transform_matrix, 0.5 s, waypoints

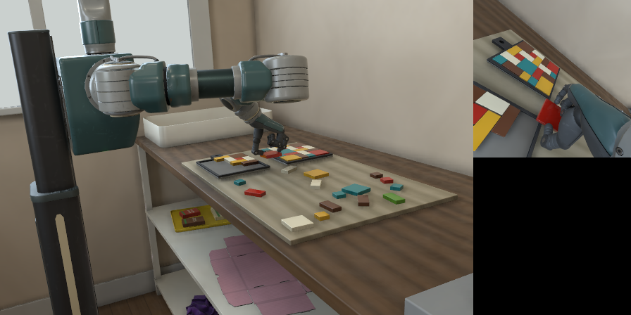R 513 52 60, 1 1 -100, 100 -5 1, 28, tips 17 18 107, 16 78 108, 6 45 63, -10 42 56, -22 42 51. Base. Camera -97 -1101 400, 38 89 -25, 91 -41 -7
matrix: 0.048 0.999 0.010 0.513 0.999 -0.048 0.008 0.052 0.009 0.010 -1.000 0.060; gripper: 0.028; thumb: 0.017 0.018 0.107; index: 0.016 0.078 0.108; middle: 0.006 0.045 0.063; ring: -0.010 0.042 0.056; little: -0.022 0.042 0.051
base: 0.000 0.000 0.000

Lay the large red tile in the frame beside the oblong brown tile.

matrix: 0.000 1.000 0.003 0.473 1.000 0.000 0.010 0.083 0.010 0.003 -1.000 0.048; gripper: 0.013; thumb: 0.017 0.028 0.104; index: 0.017 0.066 0.104; ring: -0.011 0.042 0.056; little: -0.021 0.041 0.052
